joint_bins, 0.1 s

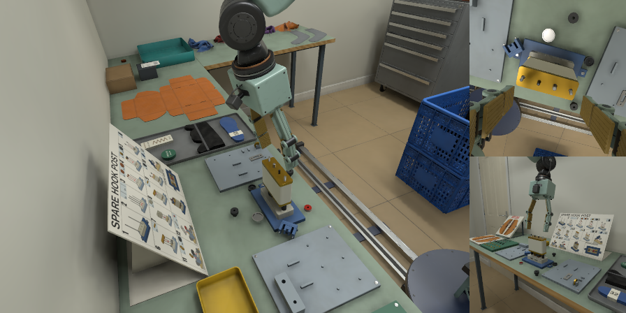R joints 24 41 91 -6 60 -29, 718 -348 197, -23 0 -97, 14 -99 -3, 108. Torso joints 152. Base. Camera 998 182 647, -23 -76 -61, -93 35 -8

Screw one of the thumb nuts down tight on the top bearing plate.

131 126 131 129 124 100 108 128 128 128 128
